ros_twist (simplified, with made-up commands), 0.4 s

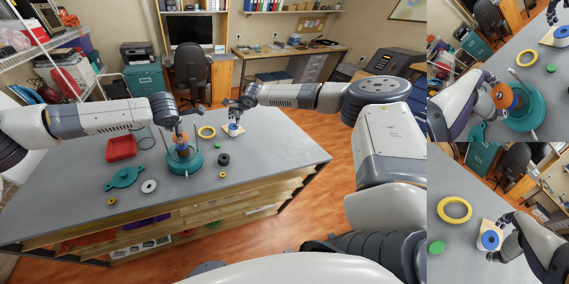R 691 -287 107, -1 0 -100, 100 -2 -1, 69, tips 15 5 125, 24 89 125, 6 88 126, -10 40 66, -21 39 60. L 584 1 163, 0 0 -100, -100 5 0, 60, tips 15 -9 124, 24 -84 125, 6 -84 125, -10 -40 59, -21 -40 53. Base. Camera 129 -21 567, 68 -18 -71, -26 -97 0

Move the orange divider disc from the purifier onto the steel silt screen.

right_twist: {linear: {x: 0.005, y: -0.002, z: 0.001}, angular: {x: -0.01, y: 0.01, z: -0.01}}
right_gripper: {position: 0.069}
right_thumb: {thumb_x: 0.000, thumb_y: 0.000, thumb_z: 0.000}
right_index: {index_x: 0.000, index_y: 0.000, index_z: 0.000}
right_middle: {middle_x: 0.000, middle_y: 0.000, middle_z: 0.000}
right_ring: {ring_x: 0.000, ring_y: 0.000, ring_z: 0.000}
right_little: {little_x: 0.000, little_y: 0.000, little_z: 0.000}
left_twist: {linear: {x: -0.008, y: 0.012, z: 0.164}, angular: {x: 0.00, y: 0.00, z: 0.00}}
left_gripper: {position: 0.045}
left_thumb: {thumb_x: 0.000, thumb_y: 0.000, thumb_z: 0.000}
left_index: {index_x: 0.000, index_y: 0.000, index_z: 0.000}
left_middle: {middle_x: 0.000, middle_y: 0.000, middle_z: 0.000}
left_ring: {ring_x: 0.000, ring_y: -0.002, ring_z: -0.003}
left_little: {little_x: -0.001, little_y: -0.002, little_z: -0.004}
cmd_vel: {linear: {x: 0.000, y: 0.000}, angular: {z: 0.000}}
